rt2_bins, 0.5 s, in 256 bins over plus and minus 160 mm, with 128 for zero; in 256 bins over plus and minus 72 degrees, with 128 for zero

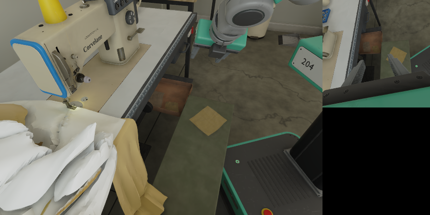R 391 -196 893, -8 -61 -79, -92 34 -17, 64. Camera 627 268 1211, -13 -68 -73, -97 24 -5

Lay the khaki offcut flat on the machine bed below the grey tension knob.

0 116 71 70 149 107 88 133
